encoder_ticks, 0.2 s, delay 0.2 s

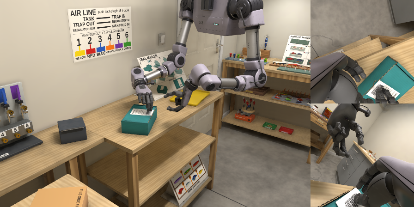R joints 16 -6 62 -122 69 87, 495 36 93, 10 41 -91, 22 88 42, 9, tips 15 33 125, 21 58 125, 5 58 125, -11 40 66, -27 37 60. L joints -7 14 108 -140 77 -51, 434 121 146, 56 -77 -31, 17 -27 95, 46, tips 15 -16 125, 23 -77 126, 5 -78 126, -11 -40 66, -27 -38 59. Torso joints 776. Base. Camera 1132 1118 638, -49 -79 -38, -85 53 0
2228,1977,2748,660,2837,3033,9,15,33,125,21,58,125,5,58,125,-11,40,66,-27,37,60,1972,2205,3271,454,2927,1466,46,15,-16,125,23,-77,126,5,-78,126,-11,-40,66,-27,-38,59,776,0,0,2048

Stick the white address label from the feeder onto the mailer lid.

2234,1978,2705,676,2819,2999,7,15,36,124,21,57,126,5,58,125,-11,40,66,-27,37,60,1971,2206,3271,455,2926,1466,46,15,-16,125,23,-77,126,5,-78,125,-11,-40,66,-27,-38,59,776,0,0,2048
